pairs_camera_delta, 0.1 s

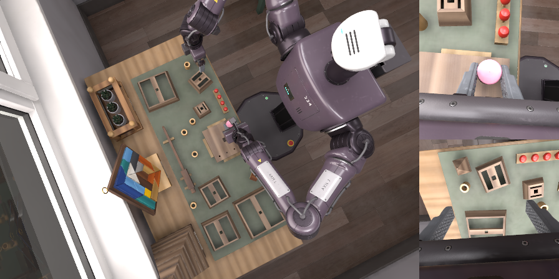R -58 -342 975, 0 12 99, 44 89 -11, 110. L 95 -71 1120, -25 -41 88, 90 -43 5, 33. Base. Camera 1191, 0 -12 -99

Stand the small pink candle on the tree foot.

R: position x=+0 y=+0 z=+0 rotation rx=+0.0 ry=-0.1 rz=+0.0 | L: position x=+0 y=+1 z=+3 rotation rx=+0.0 ry=+0.0 rz=+0.0 grip=-6 | base forward=+0 left=+0 turn_left=+0.0
